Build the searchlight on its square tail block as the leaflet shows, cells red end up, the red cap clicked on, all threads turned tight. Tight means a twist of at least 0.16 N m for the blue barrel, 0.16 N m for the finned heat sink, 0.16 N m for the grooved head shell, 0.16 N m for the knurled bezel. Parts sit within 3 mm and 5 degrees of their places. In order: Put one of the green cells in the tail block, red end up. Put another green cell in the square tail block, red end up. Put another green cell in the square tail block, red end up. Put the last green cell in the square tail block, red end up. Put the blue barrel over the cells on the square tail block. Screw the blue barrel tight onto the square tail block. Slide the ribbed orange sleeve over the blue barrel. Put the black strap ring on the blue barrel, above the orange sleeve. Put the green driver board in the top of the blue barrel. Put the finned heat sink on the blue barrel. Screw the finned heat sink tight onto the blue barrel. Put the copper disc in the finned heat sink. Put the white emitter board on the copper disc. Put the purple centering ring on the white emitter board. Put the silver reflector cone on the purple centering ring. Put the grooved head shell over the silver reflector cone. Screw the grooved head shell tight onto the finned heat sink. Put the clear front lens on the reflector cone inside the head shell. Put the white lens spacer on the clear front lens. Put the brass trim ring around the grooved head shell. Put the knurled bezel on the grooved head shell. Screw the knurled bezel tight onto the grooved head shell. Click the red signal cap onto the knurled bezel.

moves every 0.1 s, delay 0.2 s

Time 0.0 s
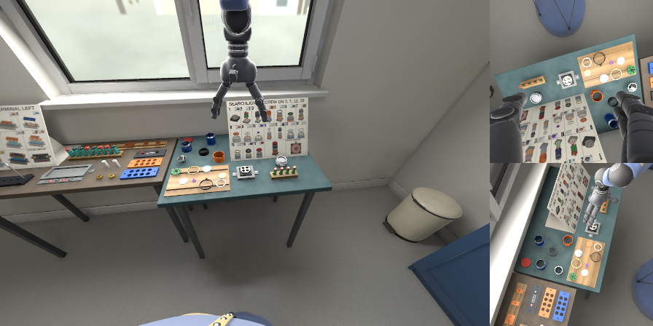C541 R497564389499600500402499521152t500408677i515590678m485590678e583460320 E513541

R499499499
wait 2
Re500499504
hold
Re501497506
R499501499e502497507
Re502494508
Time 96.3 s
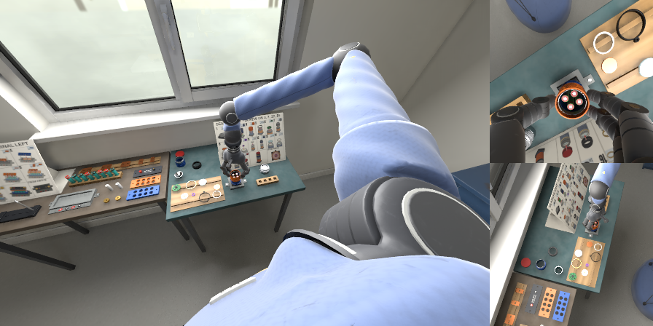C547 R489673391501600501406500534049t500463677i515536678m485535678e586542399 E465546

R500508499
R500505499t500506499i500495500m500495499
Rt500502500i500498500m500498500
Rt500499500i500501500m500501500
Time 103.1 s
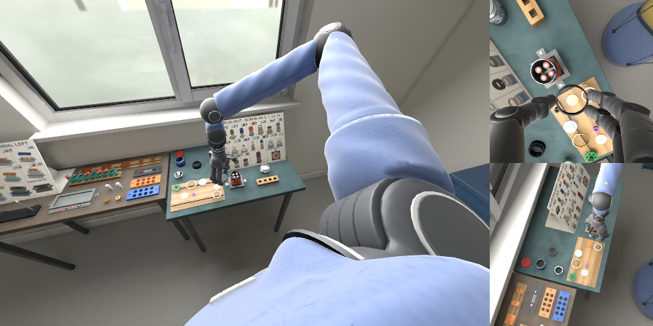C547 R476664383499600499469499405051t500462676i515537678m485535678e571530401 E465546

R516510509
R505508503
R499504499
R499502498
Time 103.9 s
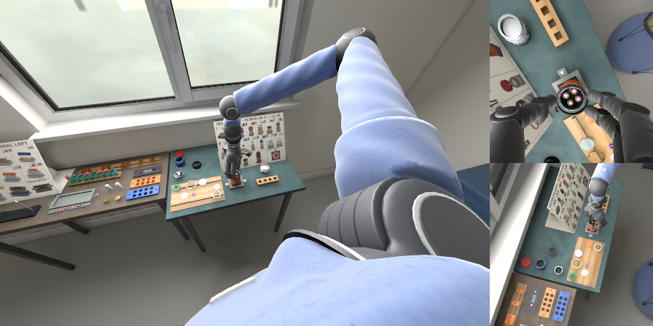C547 R489667391500600499470499404051t500462676i515537678m485535678e585533398 E465546

hold
hold
hold
R499498498
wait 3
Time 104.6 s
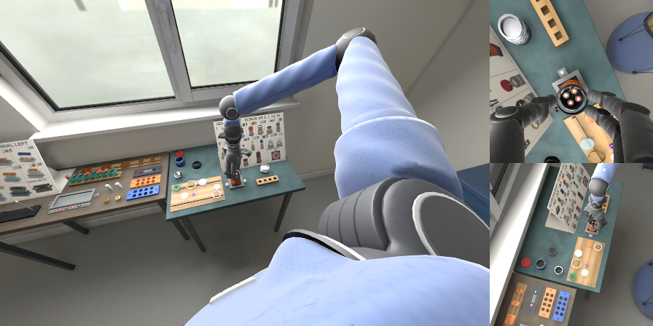C547 R489667391500600499470499404051t500462676i515537678m485535678e585533398 E465546

R499500499500502500500
R498502500500503500500
R498505499
R499508499500501500500
R500508499
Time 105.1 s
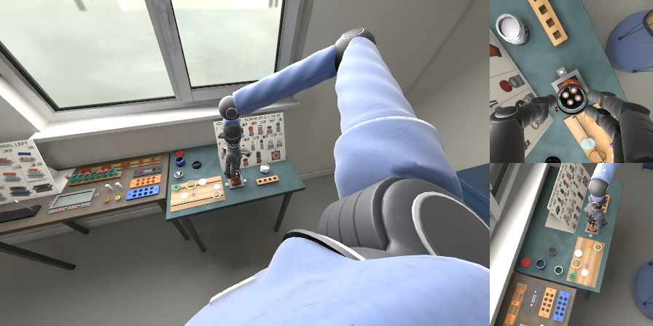C547 R489668392500600499468499405051t500462676i515537678m485535678e584533398 E465546

R500507499e504512501
R500504499500500501500e505515500
R500503499e505514500
Re504509499
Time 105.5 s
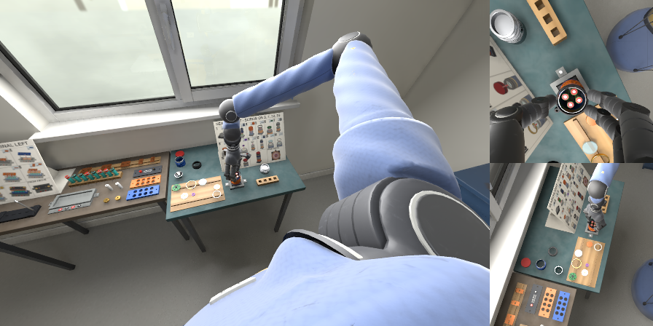C547 R488671392500600499467499405051t500462676i515537678m485535678e584536399 E465546

R499500498
R499499497
R500498497
R501499498
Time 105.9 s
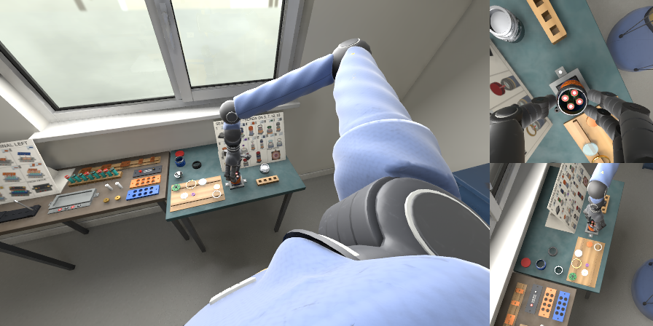C547 R488672392499600498467498405051t500462676i515537678m485535678e585539399 E465546

R501499500
hold
R499499500
R499500499
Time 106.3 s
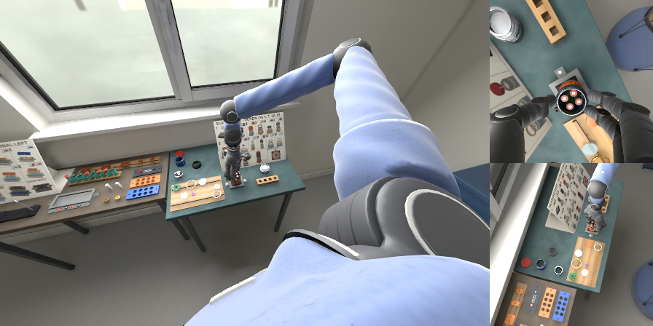C547 R489672392499600498467498405051t500462676i515537678m485535678e585539399 E465546

R499502498
R500502498
R500502498t500505499m500494498
Rt500502500i500499500m500498500
